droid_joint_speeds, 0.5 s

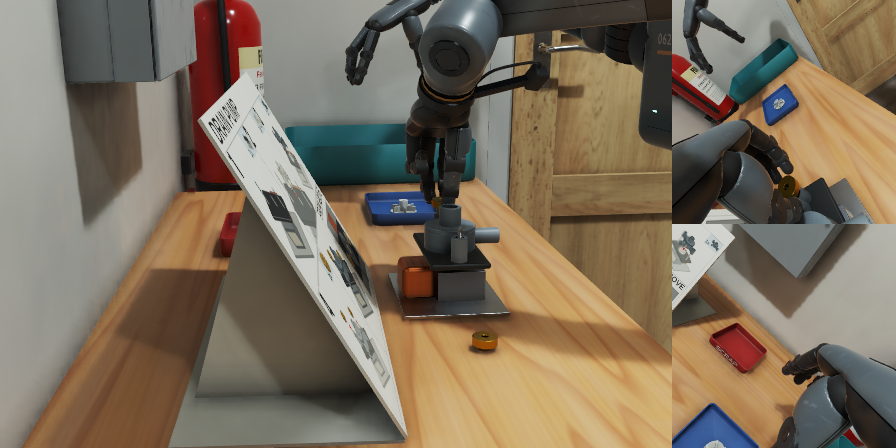R joints 80 87 -55 111 -97 77 -134, 531 -191 233, 0 0 -100, 100 0 0, 96, tips 17 -13 122, 29 106 123, 6 107 125, -18 107 121. L joints 90 73 -83 100 135 -61 -59, 554 150 114, 1 -2 -100, 5 100 -2, 26, tips 17 -27 123, 26 -69 125, 6 -68 125, -13 -40 67. Torso joints 514. Camera 858 1060 341, -18 -95 -27, -98 19 -2

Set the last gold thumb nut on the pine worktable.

[0.00, 0.00, 0.00, 0.00, 0.00, 0.00, 0.00, 0.00, 0.000, 0.000, 0.000, 0.000, 0.000, 0.000, 0.000, 0.000, 0.000, 0.000, 0.000, 0.000, -0.01, -0.01, 0.01, -0.02, 0.02, -0.03, -0.05, 0.88, 0.002, -0.021, -0.006, 0.000, 0.012, -0.003, 0.000, 0.012, -0.003, 0.000, 0.000, -0.001, 0.000]
